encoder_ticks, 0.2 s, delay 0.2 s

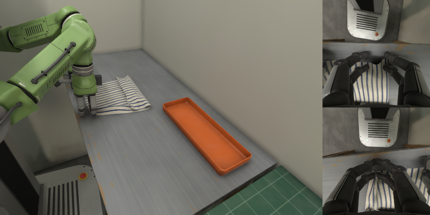R joints -46 -39 47 100 124 147 74, 238 -16 14, -8 -1 -100, -5 100 0, 0, tips 18 -4 147, 18 5 147, -18 6 144, -18 -9 144. L joints -21 -43 28 124 120 150 57, 223 132 16, -8 -1 -100, -13 99 0, 34, tips 18 25 145, 18 -24 145, -18 -24 145, -18 25 145. Torso joints 707. Base. Camera 256 -575 448, 34 71 -61, 92 -37 7
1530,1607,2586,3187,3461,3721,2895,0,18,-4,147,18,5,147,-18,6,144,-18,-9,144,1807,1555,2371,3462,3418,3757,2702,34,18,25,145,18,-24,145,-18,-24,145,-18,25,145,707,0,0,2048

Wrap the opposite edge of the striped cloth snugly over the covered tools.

1530,1609,2581,3186,3463,3716,2897,0,18,25,126,18,-39,113,-18,-28,120,-18,26,121,1804,1558,2368,3461,3421,3755,2707,37,18,27,147,18,-27,147,-18,-27,147,-18,27,147,707,0,0,2048
